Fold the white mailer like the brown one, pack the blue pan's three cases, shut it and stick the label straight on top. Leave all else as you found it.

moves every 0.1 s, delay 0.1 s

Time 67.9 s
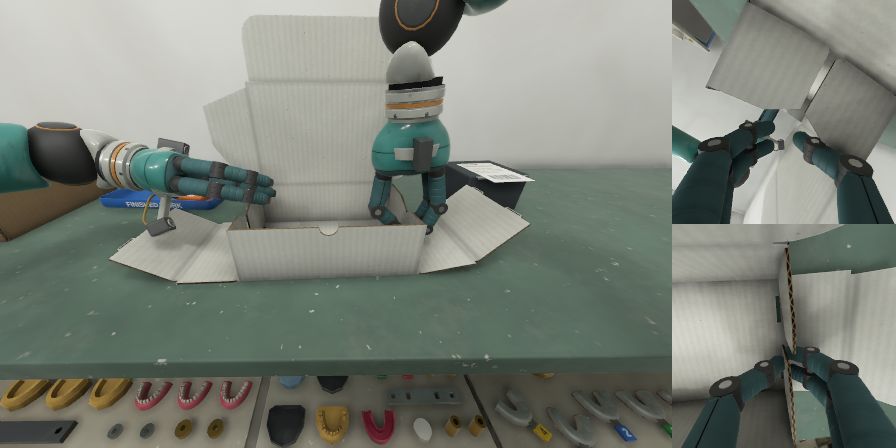C530 R525541318510599504599490505000t500494644i512509646m488509646e575446284 L476529321598521503489539592018t500518645i512482646m488482647e385505254 E500530

L499511500516503501500
Rt500509496m500488495 L499511501514503500500t500505501
L499509501509502500500
L499508501504501500500
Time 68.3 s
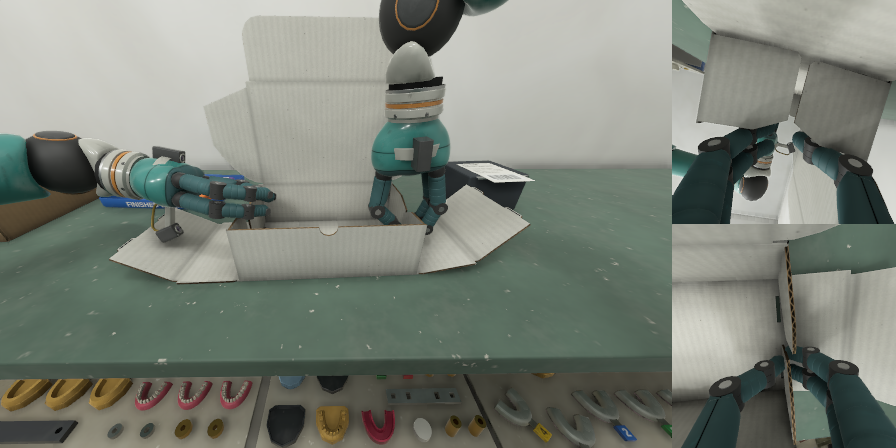C530 R525541318510599504599490505000t500494644i512509646m488509646e575446284 L476531320598521504493516598018t500518645i512482646m488482647e386508252 E500530

Lt500505501
hold
L498506502499500500500
hold
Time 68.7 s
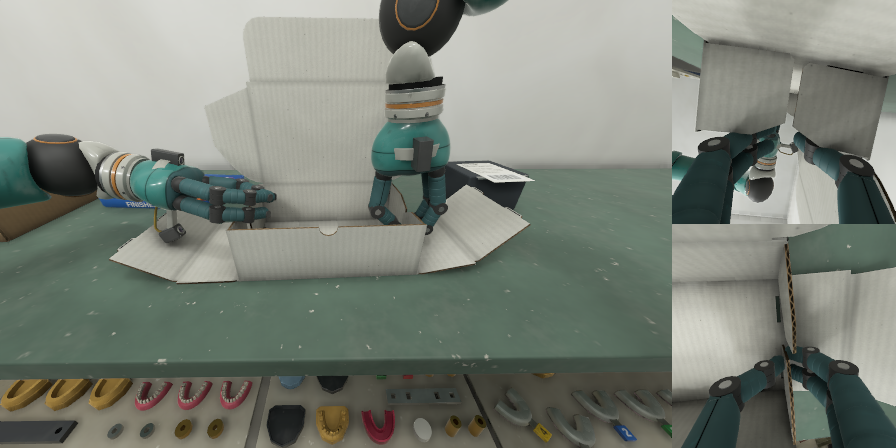C530 R525541318510599504599490505000t500494644i512509646m488509646e575446284 L476531320598521504493514599020t500519645i512482647m488482647e386508252 E500530

hold
hold
Rt500504498i500495498m500494498 L499507501
Rt500501500i500499500m500499500
Rt500499500i500502500m500501500
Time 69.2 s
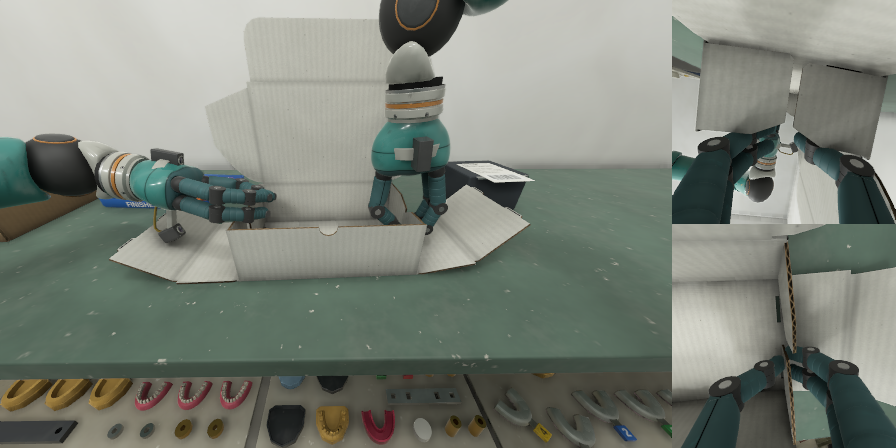C530 R525541318510599504599490505000t500493644i512509646m488509646e575446284 L476531320598521504493513599020t500520645i512482647m488482647e386508252 E500530

Rt500497500i500503500m500503500
Rt500496500i500504500m500504500
Rt500490500i500508500m500508500 Lt500503501
Rt500491501i500506500m500506500
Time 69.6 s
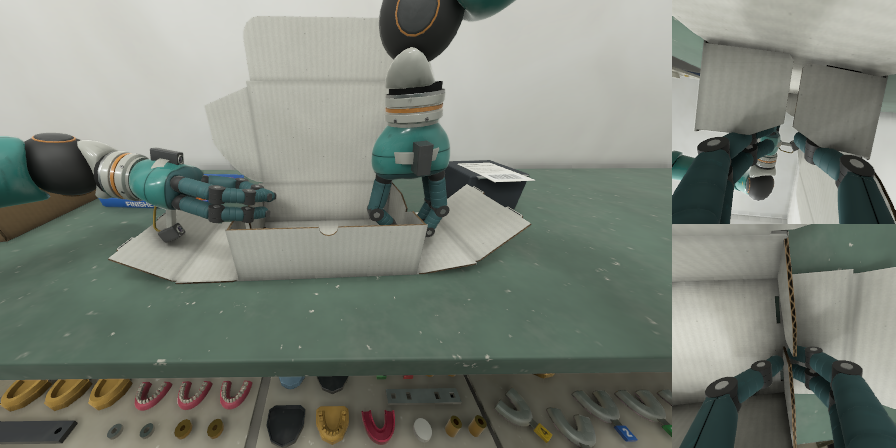C530 R525542318510599504599490505008t500489644i512514646m488513646e575446284 L476531320598521504493513599021t500520646i512482647m488482647e386508252 E500530

Rt500493501
Rm500502500
Rt500498500
R500492501 Li500501500
